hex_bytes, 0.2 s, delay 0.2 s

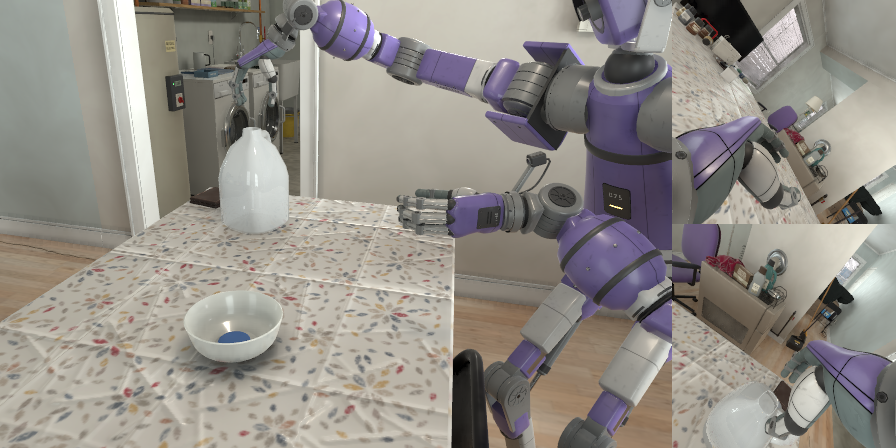R -183 170 1151, 0 100 -1, -98 0 19, 61, tips 15 9 124, 21 85 126, 4 85 125, -12 85 121. L 135 262 752, -81 5 58, 59 0 81, 45, tips 15 -16 124, 21 -77 126, 4 -77 125, -12 -77 122. Camera 481, 1 38 92, 100 -3 0

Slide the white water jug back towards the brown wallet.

80A73075A8008008005B9800800800800800800800800800800800800800800800800800800874800800800800800800800800800800800800
